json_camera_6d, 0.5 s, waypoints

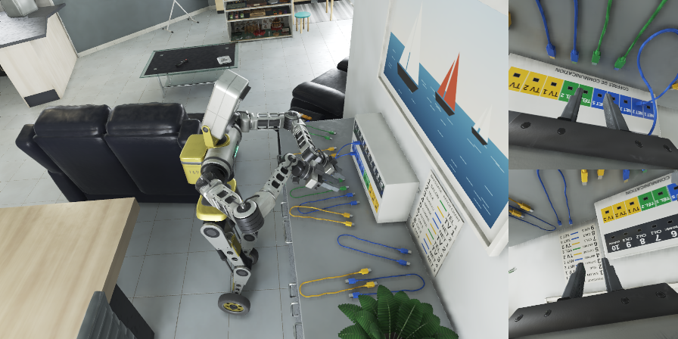R 315 59 1250, 90 39 17, 16 -67 72, 30. L 405 18 1515, 78 39 49, -14 -66 74, 37. Base. Camera 2114, -10 -74 -67
{"right": {"position": [0.315, 0.059, 1.250], "rotation": [-0.400, 0.628, 0.668, 0.156, -0.671, 0.725], "gripper": 0.030}, "left": {"position": [0.405, 0.018, 1.515], "rotation": [-0.613, 0.643, 0.459, -0.137, -0.658, 0.740], "gripper": 0.037}, "base": [0.000, 0.000, 0.000]}

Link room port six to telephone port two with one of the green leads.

{"right": {"position": [0.315, 0.059, 1.249], "rotation": [-0.399, 0.628, 0.668, 0.157, -0.671, 0.724], "gripper": 0.030}, "left": {"position": [0.420, 0.067, 1.553], "rotation": [-0.623, 0.645, 0.443, -0.142, -0.650, 0.747], "gripper": 0.037}, "base": [0.000, 0.000, 0.000]}
